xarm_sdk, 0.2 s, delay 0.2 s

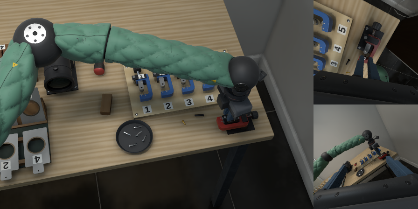R 599 -225 261, 67 74 -7, 67 -64 -37, 110. L 898 34 74, 0 0 -100, -41 -91 0, 12. Camera 307 -236 1182, 36 34 -87, 70 -71 1
right.set_servo_cartesian([598.6, -224.6, 261.4, -100.8, -67.7, -32.2])
right.set_gripper_position(850)
left.set_servo_cartesian([898.4, 34.1, 73.8, -179.9, 0.0, -24.2])
left.set_gripper_position(90)

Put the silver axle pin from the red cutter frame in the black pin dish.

right.set_servo_cartesian([598.9, -224.8, 261.1, -100.9, -67.8, -32.2])
left.set_servo_cartesian([912.7, 30.6, 53.2, -179.9, 0.1, -24.2])
